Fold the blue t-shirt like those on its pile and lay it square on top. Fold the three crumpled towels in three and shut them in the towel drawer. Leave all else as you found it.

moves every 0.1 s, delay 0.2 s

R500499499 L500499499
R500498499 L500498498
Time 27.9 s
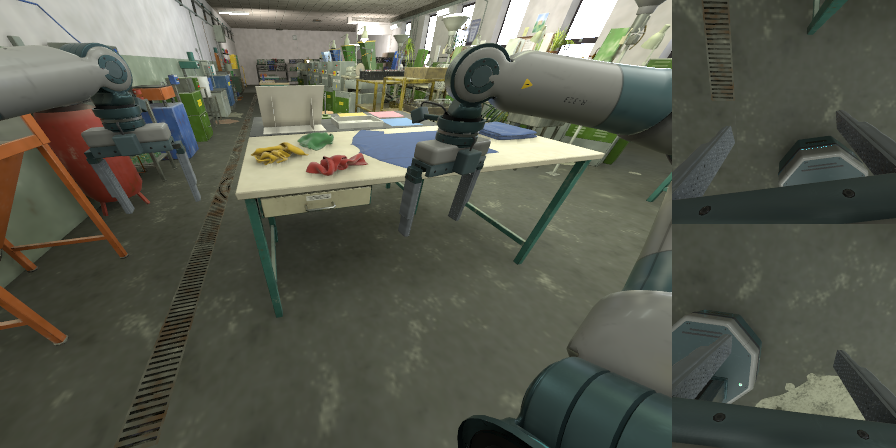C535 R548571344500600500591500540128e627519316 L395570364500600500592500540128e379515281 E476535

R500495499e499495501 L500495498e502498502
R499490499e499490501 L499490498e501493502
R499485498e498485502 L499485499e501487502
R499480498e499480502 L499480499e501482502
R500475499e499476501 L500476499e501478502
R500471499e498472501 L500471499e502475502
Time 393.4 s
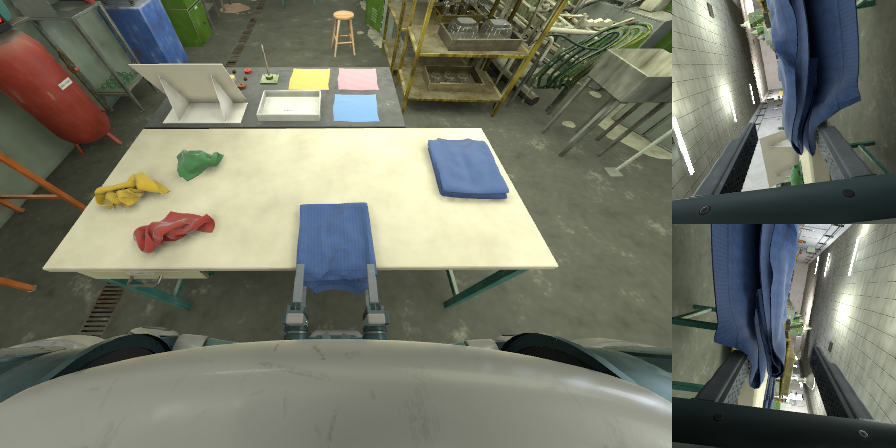C558 R525677313500500600500400500068e602644247 L470677314501500600500600500067e391644252 E500558

R500508503501500500474 L500508503500500500474
R500508502 L500507502
R500507501 L500506501
L500504500
hold
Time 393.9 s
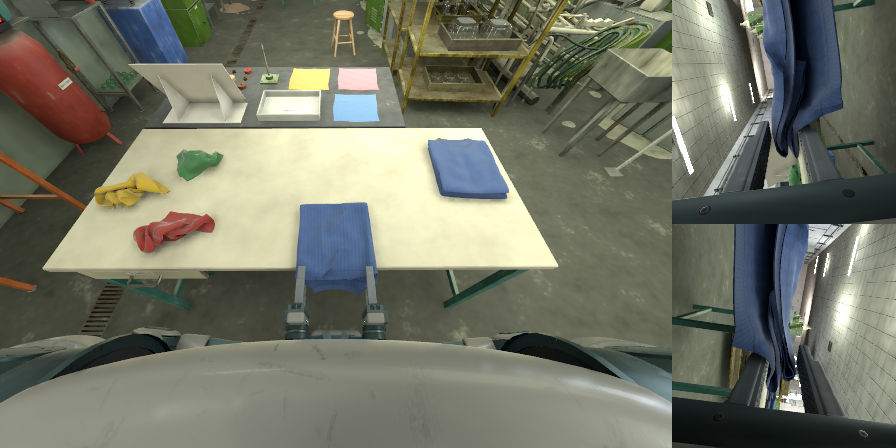C558 R525680314500499600500400499034e601645248 L470680315501500600500600500033e392644252 E500558

hold
R500500499499500500490 L500500499500500500490
R500500499499500500490 L500500499500500500490
R500499499500500500495 L500500499500500500495
hold
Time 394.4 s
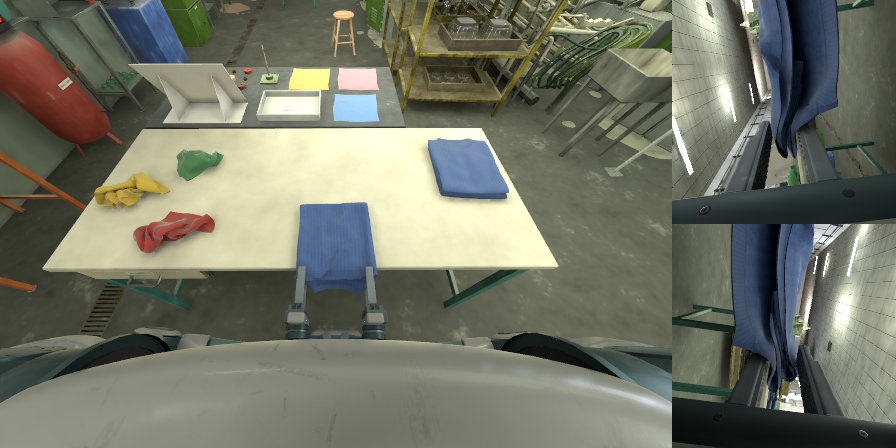C558 R525681315500500600500400500023e601645248 L470681315501500600500600500023e393644252 E500558

R500499500500500500496 L500499499500500500496
hold
R500499500500500500497 L500499499500500500497
R500499499
R500499499500500500494 L500499500501500500494
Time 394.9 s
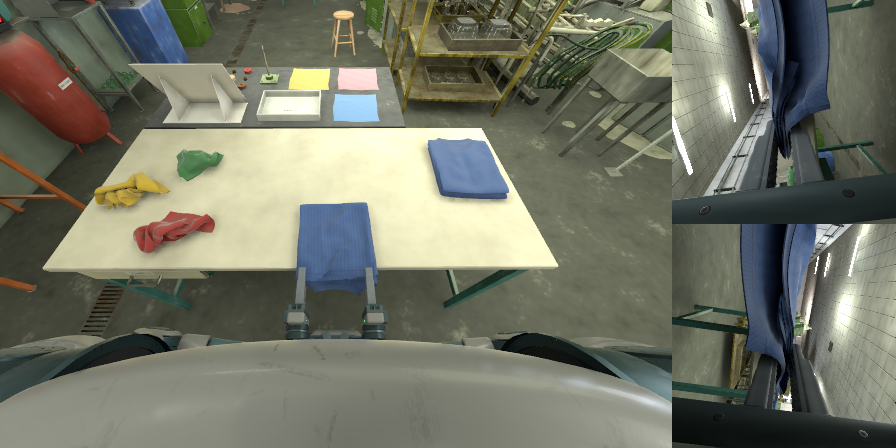C558 R525681315500500600500400500015e601645248 L470681315501500600500600500015e393644252 E500558

R500500499500500500494 L500500500501500500494
R500501499 L500501499
L500501499
hold
R500500499
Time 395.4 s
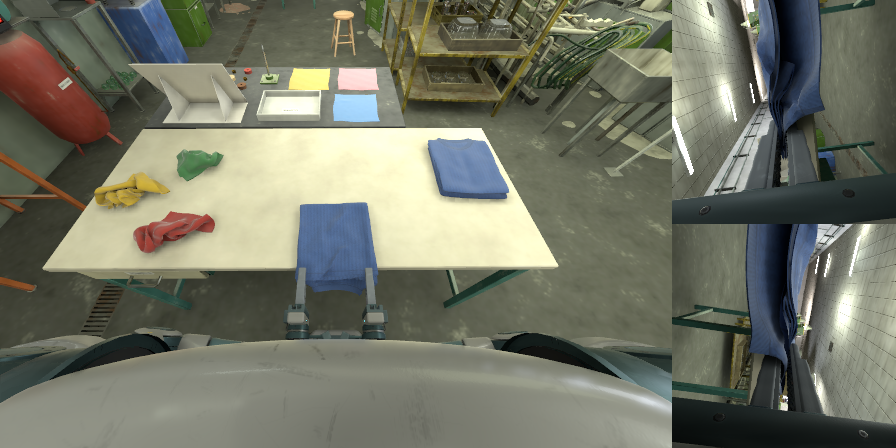C558 R525681315500500600500400500008e601645248 L470681315501500600500600500008e393644252 E500558

hold
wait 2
R500496501498500500500 L500496501497500500500
R500492504494500500500 L500492504494500500500e493495507
R500486507490500500500 L500486507490500500500
R500481510487500500500 L500481510487500500500
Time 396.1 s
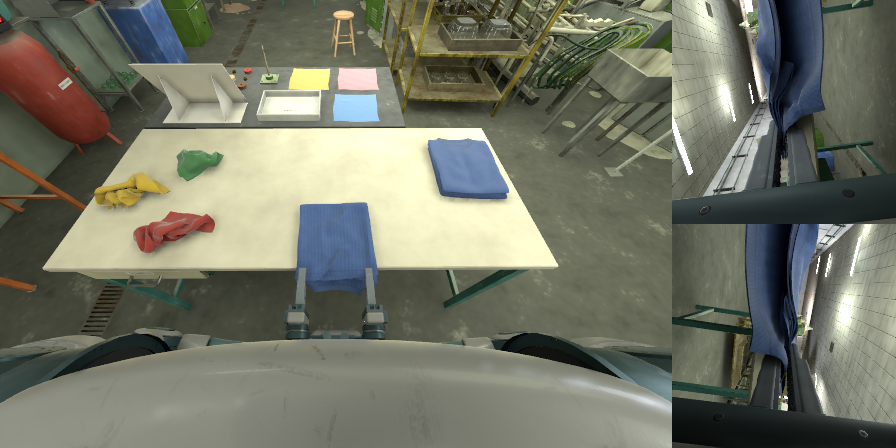C558 R525681315500501600500400501008e601645248 L470681315501501600500600499008e393644252 E500558

R500476513484500500500 L500476513484500500500
R500473516483500500500e514489517 L500473516482500500500
R500470518482500500500e511489522 L500470518482500500500
R500469519482500500500e508490525 L500468519482500500500
R500467520481500500500e504491528 L500467520481500500500
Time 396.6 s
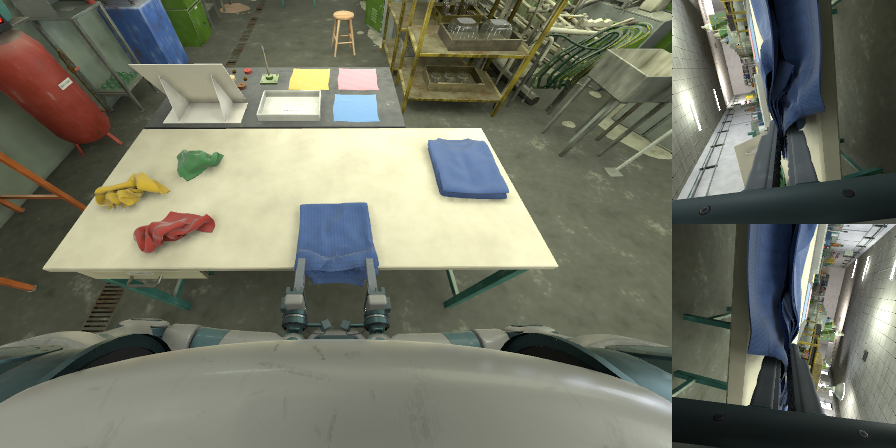C558 R525673320501523597500403523008e607641252 L470673321500523597500597477008e387641257 E500558

R500466520481500500500e500491531 L500466520481500500500
R500465520481500500500 L500466520481500500500
R499465520481500500500 L501465520481500500500e507487540
R499465520481500500500 L501464520481500500500e510486544
R499464520481500500500 L500464520481500500500e513485547
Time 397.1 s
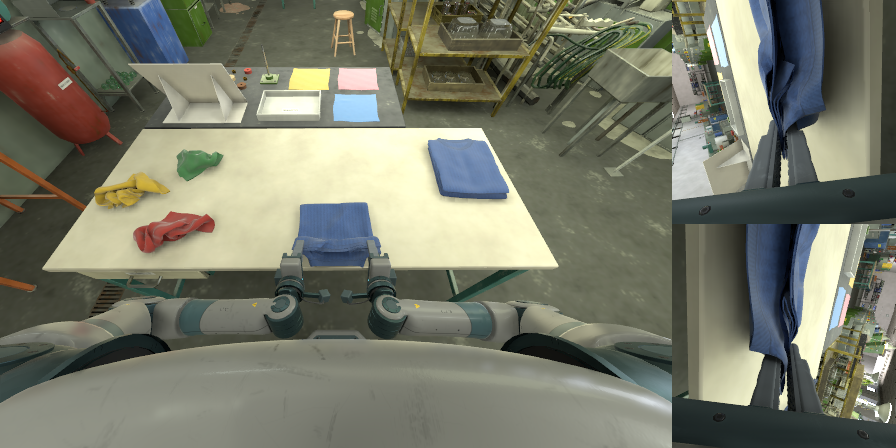C558 R525659329501549587500413549008e608637263 L469659330500549587500587451008e385636268 E500558

R498464520481500500500 L499464520481500500500e515483547
R498464520481500500500 L499464520481500500500
R497469517484500500500 L499468517484500500500
R497474513487500500500e490473547 L499475512487500500500
R498479509489500500500e503456555 L500480509490500500500e508482530
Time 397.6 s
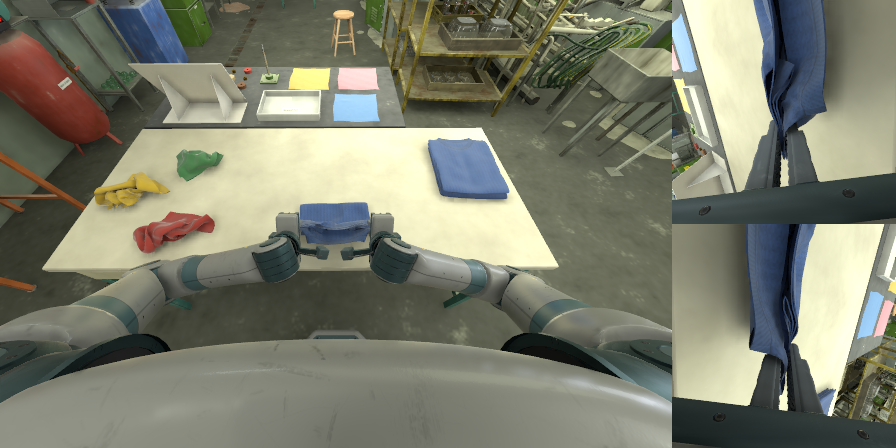C558 R525644338500571571500429571008e602632282 L469644338500571570500570429008e390629286 E500558

R500480509490500500500e509448555 L500481508491500500500e498465540
R501477510488501500500e509443554 L500476510488500500500e492446553
R502471511485501500500e506440550 L499469512485499500500e492434557
R502464509482500500500e505436547 L501463510482499500500e496431554
R504460505481500500500e506435541 L503460505481499500500e500434547
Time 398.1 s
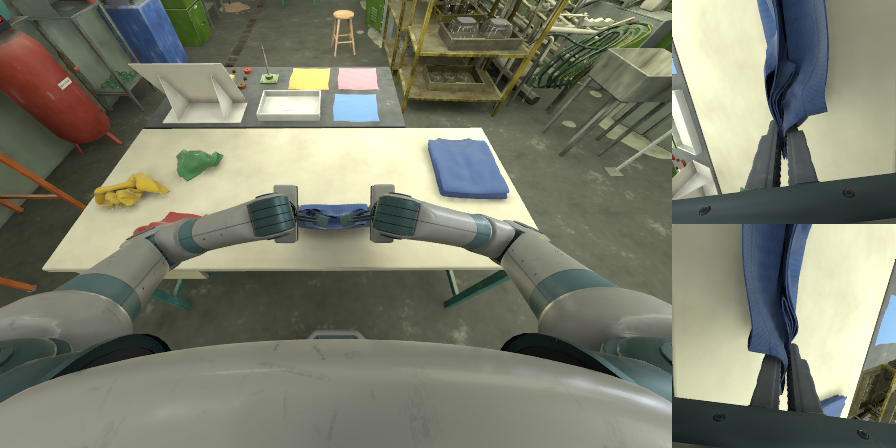C558 R524635343500581558501442581008e601616303 L469635343500581558499558419008e392618302 E500558

R507456498480500500500e509433535 L507456498480500500500e504435542
R510453492481500500500e514431528 L511452492481500499500e508436538
R515451488481500500500e519429520 L516450488481500499500e512434535
R519451484482500500500e525428512 L519451484482500500500e515433531
R522455482482500500500e528431503 L522455482482500500500e516434527
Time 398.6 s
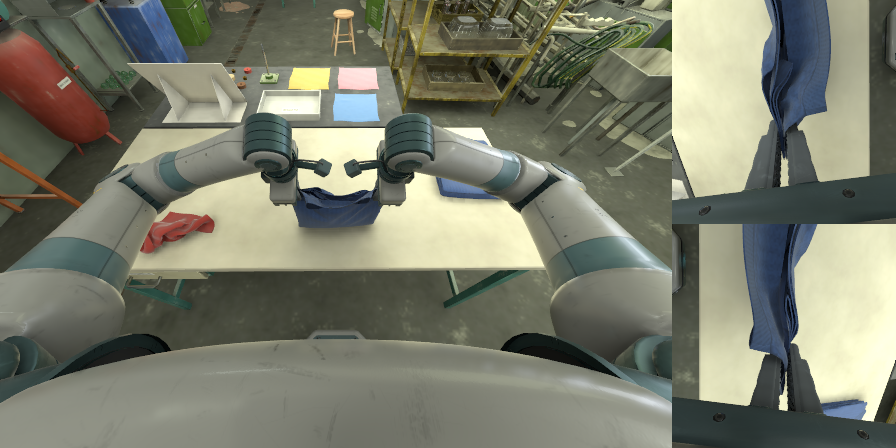C558 R527618344500594535501465594008e604588320 L472618344500594535500535406008e394590322 E500558

R525460480482500500500e530436496 L524460480483500500500e518437522
R526467479485499500500e532443489 L526467479485499499500e516442517
R527473479488498500500e533448484 L527473477488498499500e516444513
R528477478491496500500e534451480 L528477474491496499500e519447511
R530480476492496500500 L530479470492496499500
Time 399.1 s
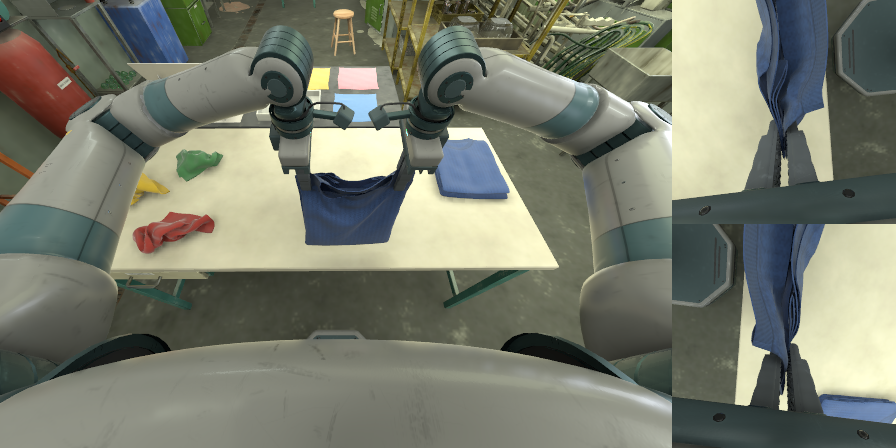C558 R536601336500599512500488599008e615560321 L481601337500599511500511401008e400562333 E500558

R532482473492496500500e533466472 L533482466492496499500e526448507
R534484471492496500500 L535485463492496499500e528453506
R534487471493496500500 L534487463493496499500e530463505
R532491471493497500500 L532491463494496499500e534482505
R527494476494497499500 L527494468495497499500
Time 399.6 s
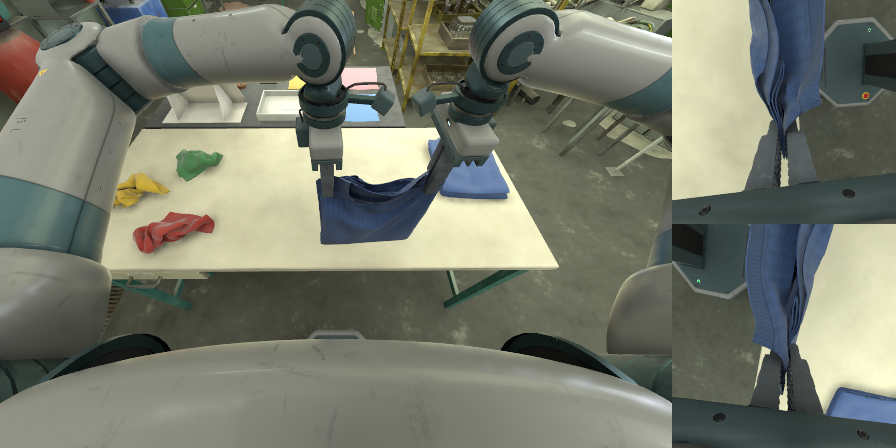C558 R549593326500600501494499600008e629543311 L495594324500600500506500400008e411540337 E500558

R521496481 L522496474496498500500
R513497487497498499500 L514498482
R506498492 L506499490498499499500
L501499495
hold
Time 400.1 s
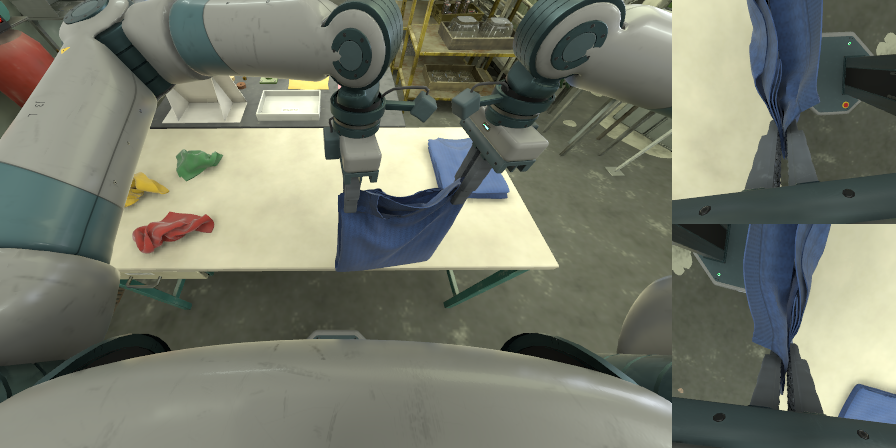C558 R559591318500600494491506599008e638542301 L505591313500600495509495401008e423534339 E500558

hold
hold
hold
hold
hold
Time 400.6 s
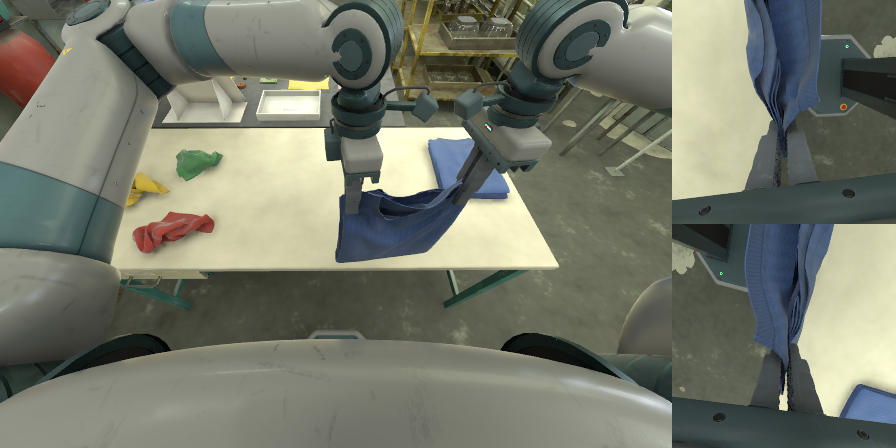C558 R560591318501600494490506599008e639542300 L505591312501600494510494401008e424535339 E500558

hold
L498499499499500500500
hold
L499499499
hold
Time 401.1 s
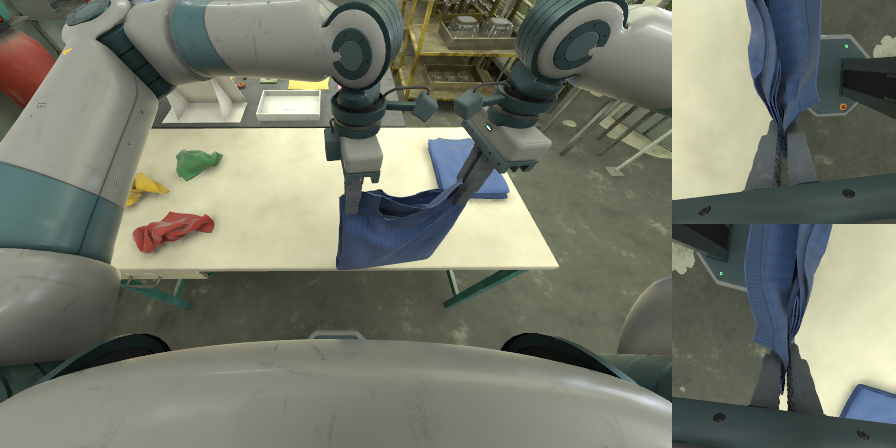C558 R560591318501600494490506599008e639542301 L505591312501600493510493401008e424535339 E500558

hold
hold
hold
hold
hold
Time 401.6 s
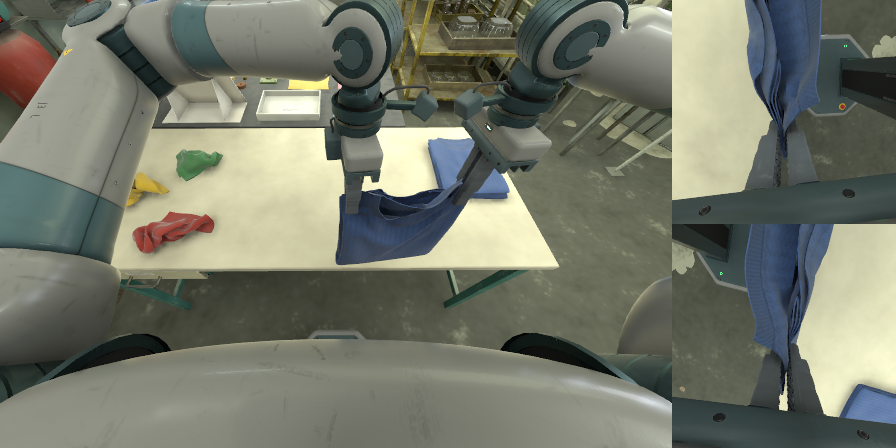C558 R560591318501600494490506599008e639542301 L505591313501600493510493401008e424535339 E500558

hold
hold
hold
hold
B501499500
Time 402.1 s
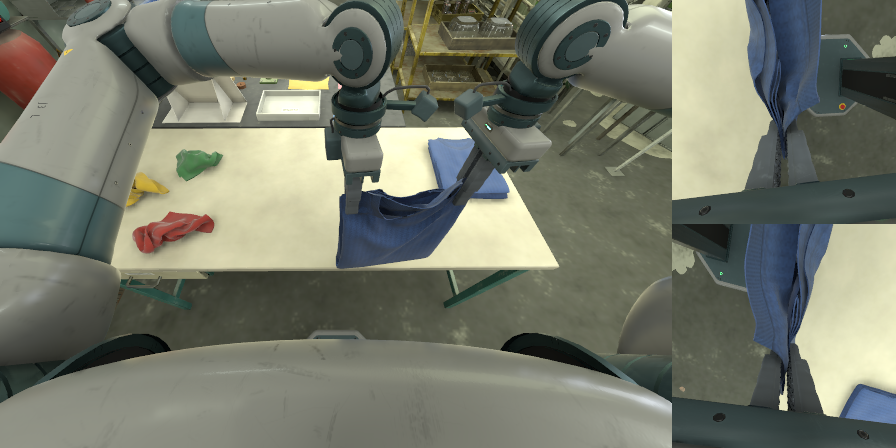C558 R560591318501600494490506599008e639542301 L505591313501600493510493401008e424535339 E500558

B504496499
B510491498
B517486497
B523480496
B528475495
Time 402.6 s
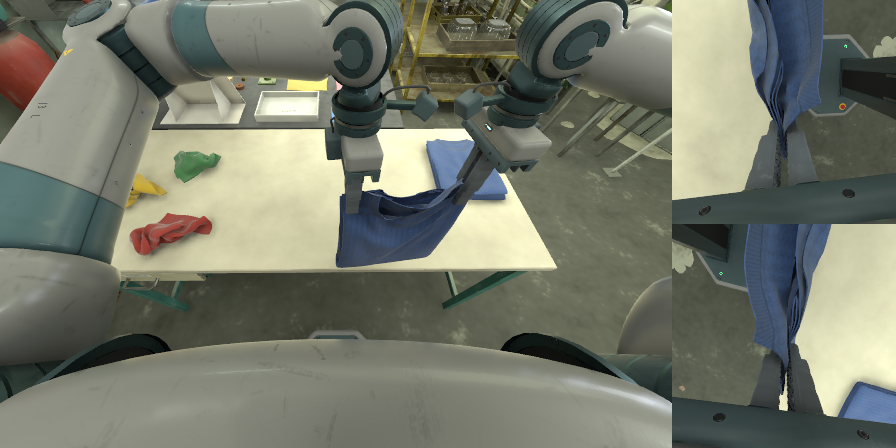C558 R560591318501600494490506599008e639542301 L505591313501600493510493401008e424535339 E500558

B533471494
B538467492
B542463491
B545459491
B548457491
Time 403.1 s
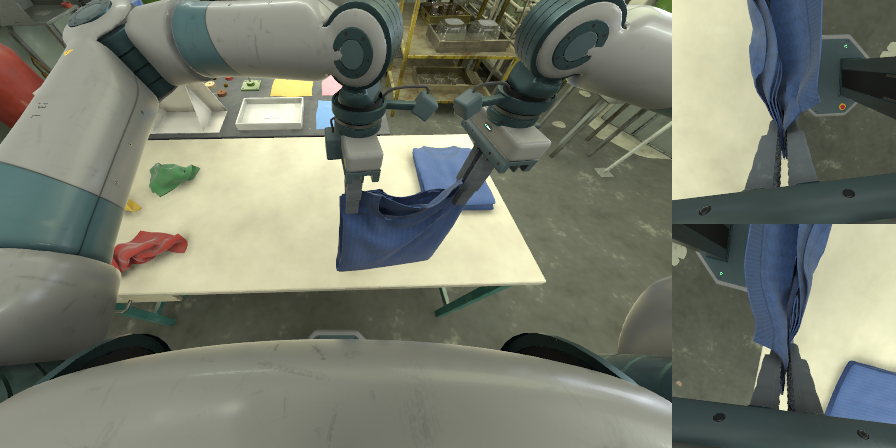C558 R560591318501600494490506599008e637542299 L505591313501600493510493401008e422535337 E500558

B551455491
B552453490
B553452489
B554452489
B554453490
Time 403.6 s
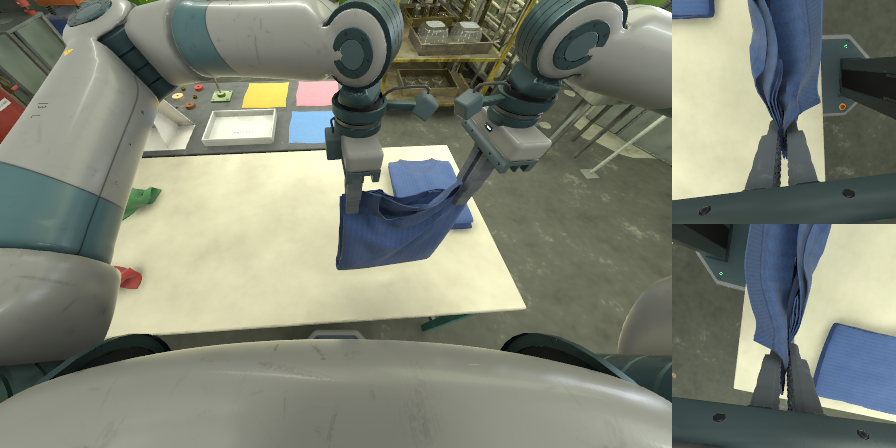C558 R560591318501600494490506599008e636542298 L505591313501600493510493401008e421535336 E500558

B552454490
B550455490
B548458491
B544461492
B540464492
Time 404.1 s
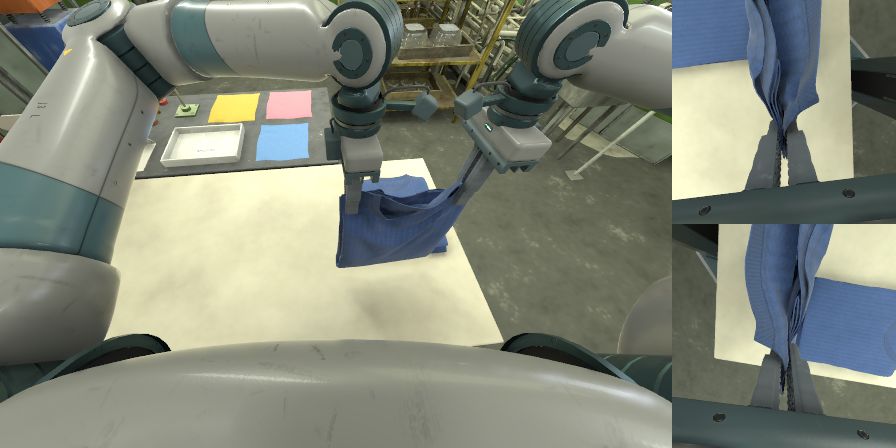C558 R560591317500600494490506599008e636542298 L505591312501600493510493401008e421535336 E500558

B536467493
B532472494
B527477495
B521482496
B515487497
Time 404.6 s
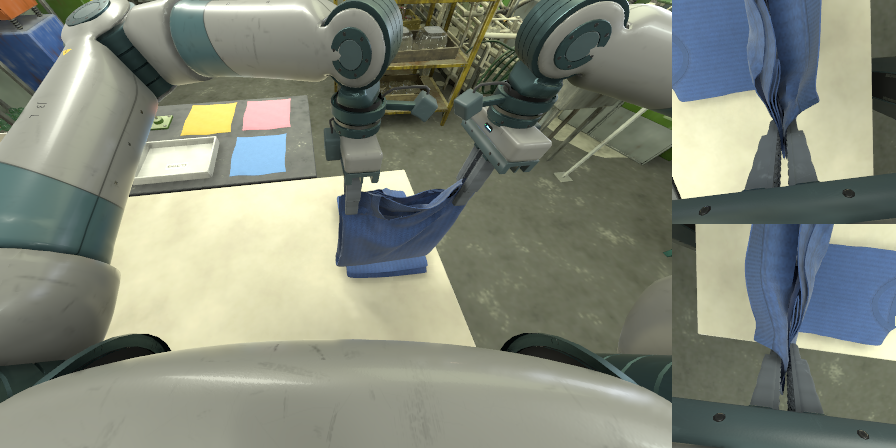C558 R559591317500600494490506599008e637542299 L505591312500600493510493401008e421535337 E500558

B509492498
hold
hold
hold
hold
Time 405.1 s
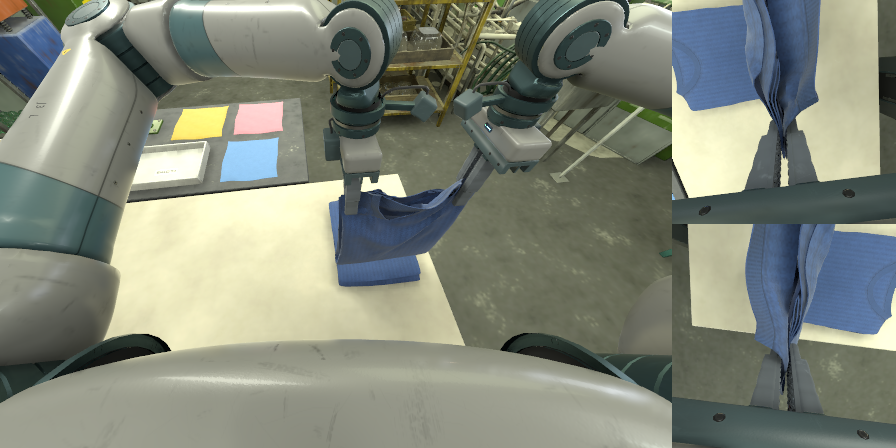C558 R559591317500600494490506599008e638541300 L504591312500600493510493401008e423535338 E500558

hold
hold
hold
hold
hold
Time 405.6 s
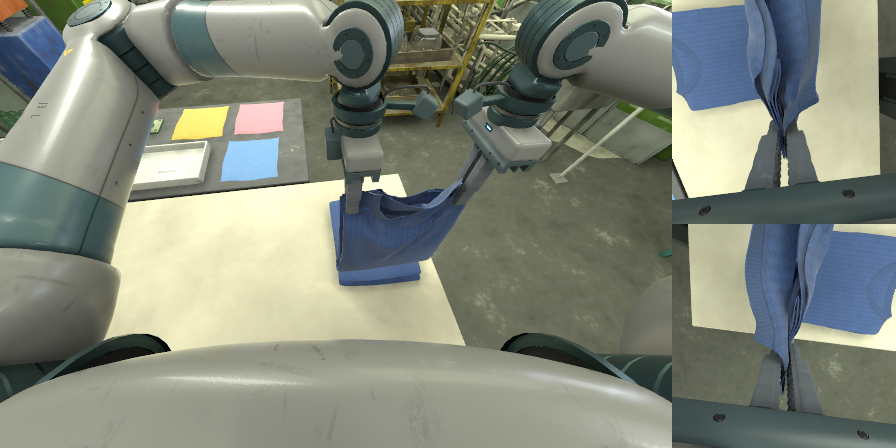C558 R560591318500600494490507599008e639542300 L505591313500600493510493401008e423535339 E500558

hold
hold
hold
hold
hold
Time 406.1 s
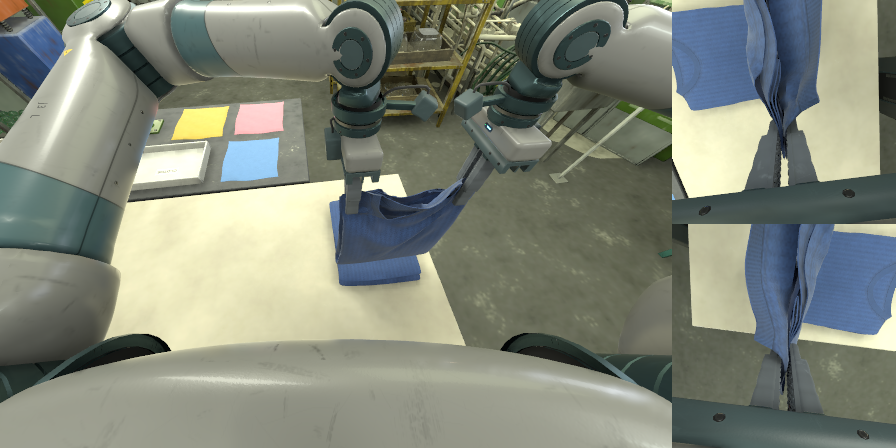C558 R560591318501600494490506599008e639542301 L505591313501600493510493401008e424535339 E500558

hold
hold
hold
hold
hold
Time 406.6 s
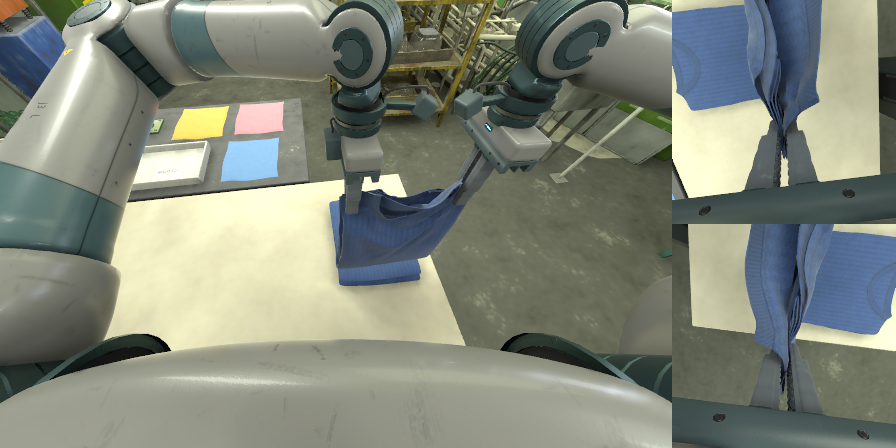C558 R560591318501600494490506599008e639542301 L505591313501600493510493401008e424535339 E500558

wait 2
R499500496 L499500495
R500501493499500500500 L500501491499500500500
R501503489498499500500 L501504487499499500500
R502505487 L502506484498499500500
R502508486497498499500 L502508483498499499500
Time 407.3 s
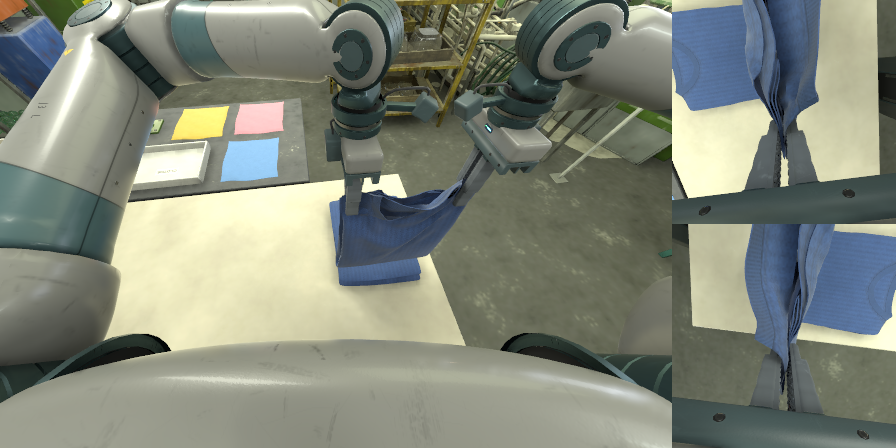C558 R560591317501600493490507599008e639542300 L505591312501600493510493401008e424535339 E500558

R502510486 L502510483497499499500
R501512486497499499500 L501512484497499499500
R501514487497499500500 L501514486497499499500
R501515489496500500500 L500514488
R500514491497500500500 L500514490497500500500
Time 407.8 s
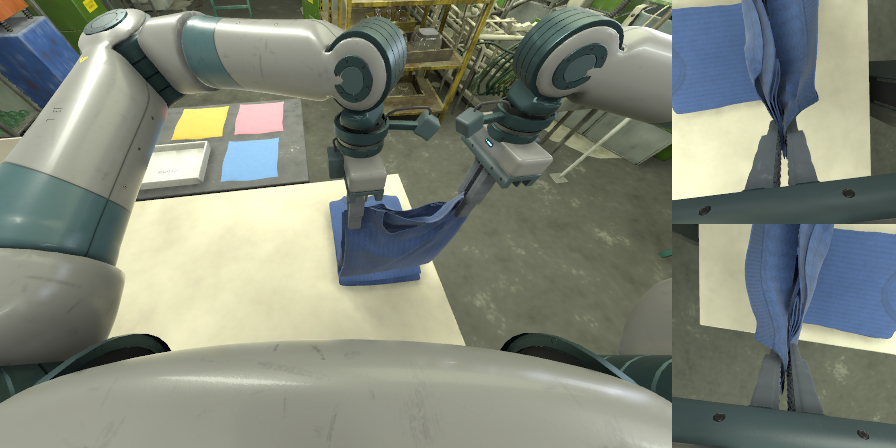C558 R561595312501600490488510599008e640544299 L506595305501599490512490401008e426538340 E500558

R499512493 L500513493
R499509495498500500500 L500510495
R499505496 L499506497499500499500
R499502497
R499500498
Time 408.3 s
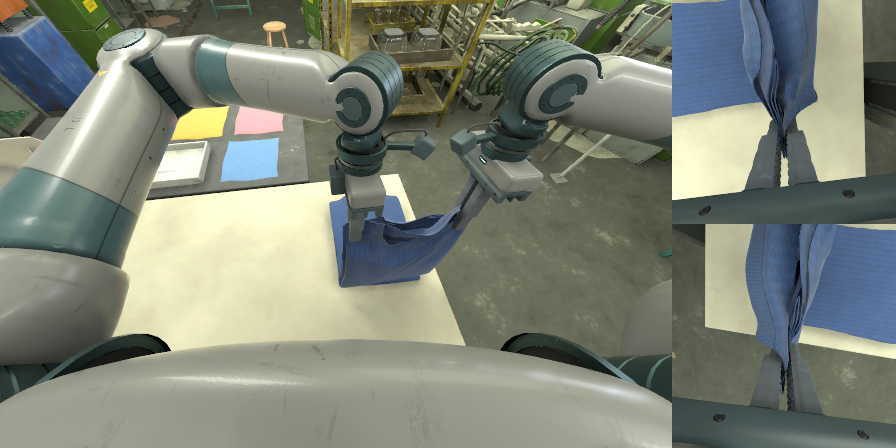C558 R561601309501599487488513598008e641548298 L507601302501599487512487402008e427543340 E500558

hold
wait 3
L498499499
hold
hold
hold
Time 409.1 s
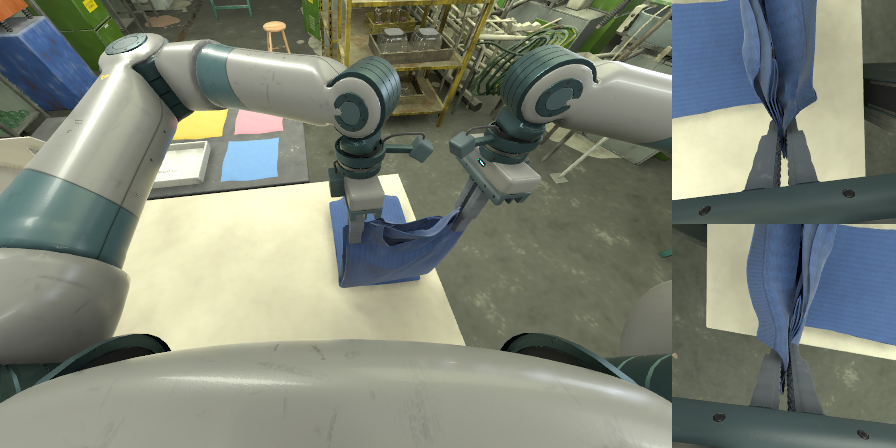C558 R562602308501599486488514598008e641548298 L507602302502599486512486402008e426544340 E500558

hold
R499500499 L498500503
R499502500499500499500 L498502507499500500500
R498504503498500499500 L497504513498500500500
R497506507497500499500 L496506516497500500500
R497509514497500499500 L496509519496500499500
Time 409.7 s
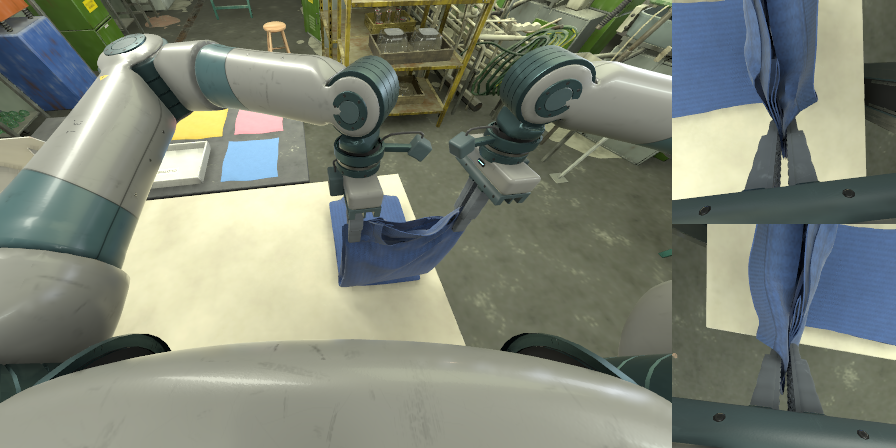C558 R562603309501599485488515598008e641549298 L506603303502599486512486402008e425544340 E500558

R496512520496500499500 L496512521496500499500
R496514523496500499500 L496514522496500499500
R496514523496500500500 L496515522496500499500
R496514522496500500500 L496515521496500499500
R496515521496500499500 L496515520496500499500
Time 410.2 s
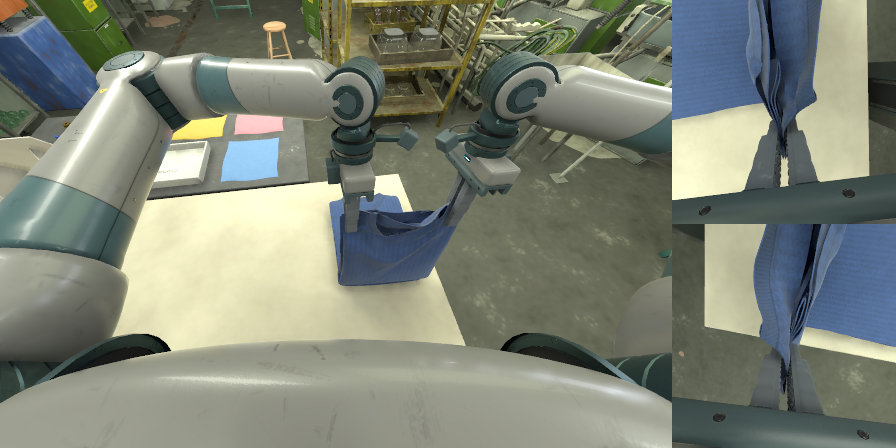C558 R561607315502598480488520597008e638552301 L505607311502598481512480403008e421549340 E500558

R496516521496500499500 L496516519496500499500
R496517520496500499500 L496517519495500499500
R496517520496500499500 L496518519495500499500
R496518519495500499500 L496518518495500499500
R496518519495500499500e487509512 L496519518496500500500
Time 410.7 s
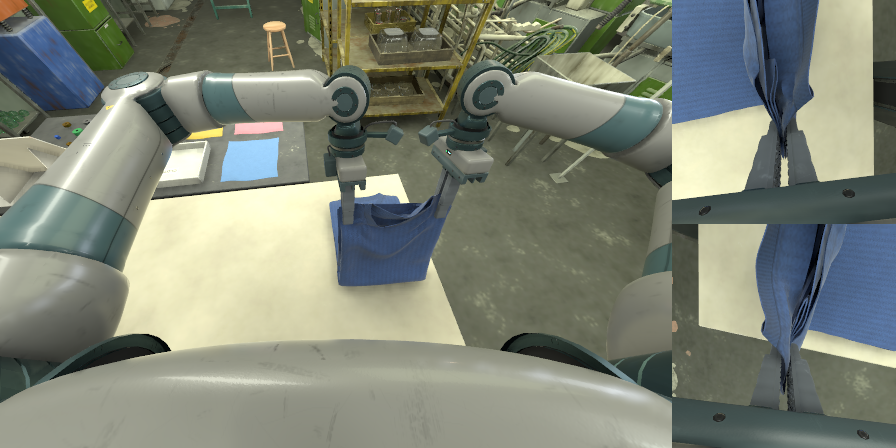C558 R560614325503596474488526596008e634556306 L504614320503596474511474404008e417556339 E500558

R497519518496500499500e486508512 L496519517496500500500
R497519518496500499500 L497520517496500499500
R497520518496500499500 L497519517496500499500
R496520518496500499500 L496519517496500499500
R496519518496500499500 L496519517496500499500
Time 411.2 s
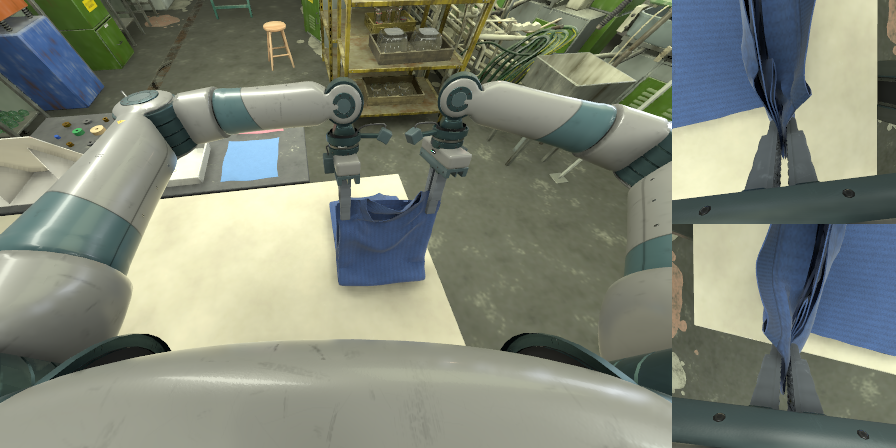C558 R559622333504594467489533594008e628560311 L503622328504594467511467406008e417563338 E500558

R496519518496500500500 L496519518496500499500
R496519518497500500500 L497520517497500499500
R497519518497500500500 L497520517497500500500
R497519518498500499500 L497519517497500500500
R497520518497500499500 L497519517497500499500
